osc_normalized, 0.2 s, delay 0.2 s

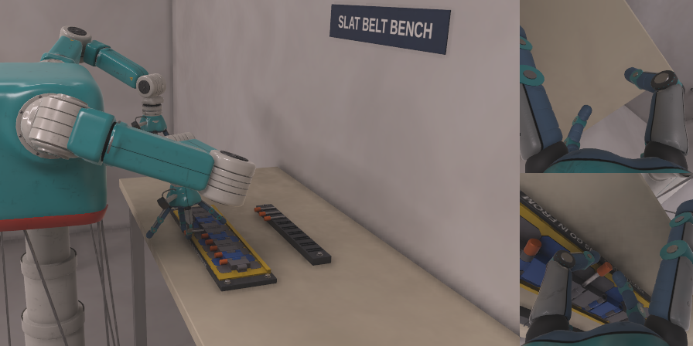R 322 -48 25, 7 0 -100, 0 100 0, 27, tips 0 -20 123, 91 0 113, 0 20 123, -95 0 110. L 325 399 106, 1 0 -100, -100 -1 -1, 62, tips 0 37 123, 97 0 108, 0 -38 123, -96 0 108. Base. Camera 8 -1377 586, 34 90 -29, 94 -35 3

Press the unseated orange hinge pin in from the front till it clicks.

[-0.064, -0.029, 0.003, -0.019, -0.001, -0.015, 0.55, 0.000, 0.000, 0.000, 0.009, 0.000, -0.009, 0.000, 0.000, 0.000, 0.000, 0.000, 0.000, 0.000, 0.000, 0.000, 0.000, 0.000, 0.000, 0.02, 0.000, 0.000, 0.000, 0.000, 0.000, 0.000, 0.000, 0.000, 0.000, 0.000, 0.000, 0.000, 0.000, 0.000, 0.000]
